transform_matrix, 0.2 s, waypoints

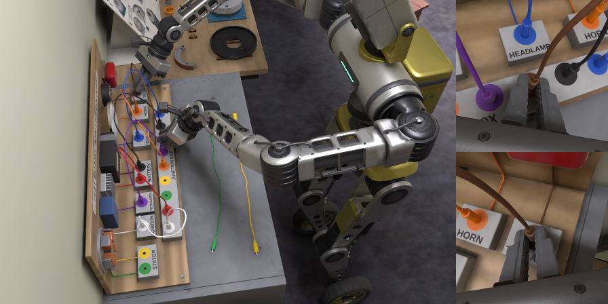R 620 -342 56, 62 26 -74, 38 -92 0, 10. L 576 -130 57, 55 -38 -74, -57 -82 0, 10. Base. Camera 600 775 1174, -14 -58 -81, -97 25 -1
right matrix: 0.684 0.383 0.621 0.620 0.284 -0.924 0.256 -0.342 0.671 0.001 -0.741 0.056; gripper: 0.010
left matrix: 0.613 -0.569 0.548 0.576 -0.422 -0.822 -0.382 -0.130 0.668 0.002 -0.744 0.057; gripper: 0.010
base: 0.000 0.000 0.000

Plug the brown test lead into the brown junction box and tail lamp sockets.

right matrix: 0.687 0.384 0.617 0.619 0.285 -0.923 0.257 -0.341 0.669 0.000 -0.744 0.057; gripper: 0.000
left matrix: 0.613 -0.565 0.552 0.576 -0.419 -0.825 -0.379 -0.130 0.670 0.001 -0.743 0.058; gripper: 0.000
